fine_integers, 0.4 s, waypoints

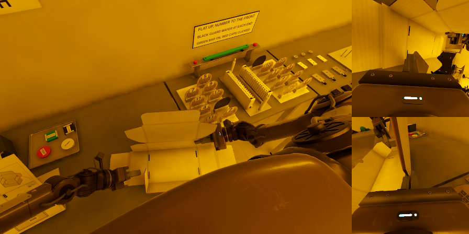R 372 -281 72, 39 87 -30, 91 -41 -1, 2. L 369 11 60, 0 -74 -68, -29 -65 71, 0. Base. Camera 116 -35 787, 49 -26 -83, -47 -88 0
37209,-28129,7192,-17811,-11456,-12924,246,36871,1133,6007,22937,-3371,1427,0,0,0,0

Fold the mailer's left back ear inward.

37196,-28145,7120,-17865,-11525,-12926,0,46814,3282,5584,22254,-4918,3185,0,-34,77,1
